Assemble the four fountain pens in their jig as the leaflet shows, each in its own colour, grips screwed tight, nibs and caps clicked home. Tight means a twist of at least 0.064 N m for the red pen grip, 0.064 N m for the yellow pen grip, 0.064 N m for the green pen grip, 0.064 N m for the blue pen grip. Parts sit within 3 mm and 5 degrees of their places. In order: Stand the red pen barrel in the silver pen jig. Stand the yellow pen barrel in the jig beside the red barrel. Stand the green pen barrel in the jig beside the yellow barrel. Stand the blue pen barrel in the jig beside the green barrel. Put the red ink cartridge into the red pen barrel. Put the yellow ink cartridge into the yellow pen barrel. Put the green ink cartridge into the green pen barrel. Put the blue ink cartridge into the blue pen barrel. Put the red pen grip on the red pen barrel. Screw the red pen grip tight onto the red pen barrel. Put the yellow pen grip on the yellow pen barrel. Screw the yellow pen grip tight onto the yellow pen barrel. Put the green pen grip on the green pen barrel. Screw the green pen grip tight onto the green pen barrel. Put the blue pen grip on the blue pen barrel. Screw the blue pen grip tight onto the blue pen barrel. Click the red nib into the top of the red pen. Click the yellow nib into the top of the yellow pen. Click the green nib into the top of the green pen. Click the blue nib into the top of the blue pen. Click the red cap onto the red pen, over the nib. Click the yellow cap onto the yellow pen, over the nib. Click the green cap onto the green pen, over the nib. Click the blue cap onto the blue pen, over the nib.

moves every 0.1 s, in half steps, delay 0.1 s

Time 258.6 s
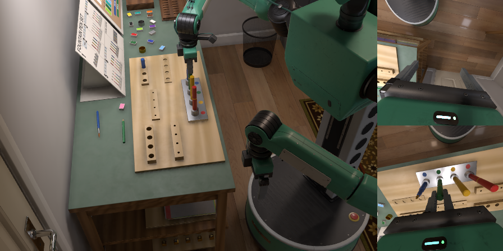C547 R492769574500600500509500400016e527714660 L537749425500600500510500401110e614713374

hold
hold
hold
R502502499
R502506499
hold
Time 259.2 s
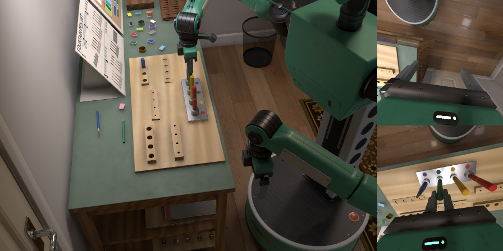C547 R492769573499600500509500400016e527714660 L537749425500600500510500401110e614713374

R504500501500500500512
hold
hold
R502498499
R502494499
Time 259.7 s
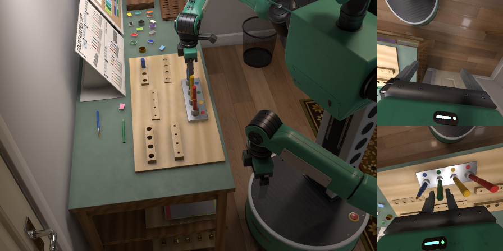C547 R493770574500600500509500400028e527714660 L537749425500600500510500401110e614713374

R502468499
R502440499
R499418502
R491414511
R466438533
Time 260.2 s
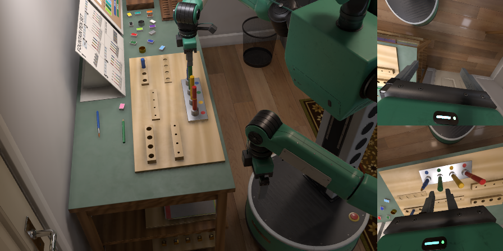C547 R492757574499600499509500400028e527713660 L537749425500600500510500401110e614713374

R441470554
R426494569
R425506571
R426522569e508500506
R429538564e503504503
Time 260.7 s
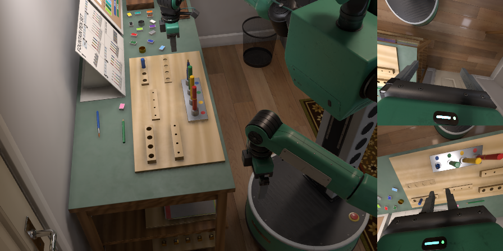C547 R475752590500600499509499400028e531710662 L537749425500600500510500401110e614713374

R430546562e498504501
R433546563e495504497
R433548563
R433548563
R432548561
